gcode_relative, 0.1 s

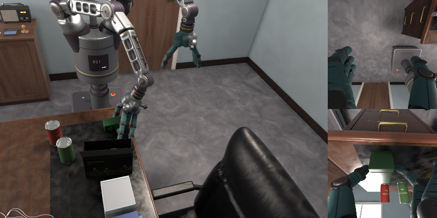R 737 41 806, 2 -50 -87, 100 4 0, 91, tips 0 -59 232, 37 164 206, 0 60 234, -37 164 206. L 558 499 1095, 0 -1 -100, 0 -100 1, 202, tips 0 120 232, 37 -117 235, 0 -117 235, -37 -117 235. Camera 1884 -137 1975, -69 29 -66, 30 95 10

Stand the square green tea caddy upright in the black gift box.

T1 G91 G1 X0.0 Y0.0 Z0.0 A0.0 B0.0 C0.0 S76.9
T1 M100 (thumb) 0.0 14.9 -0.1
T1 M100 (middle) 0.0 -8.5 1.0
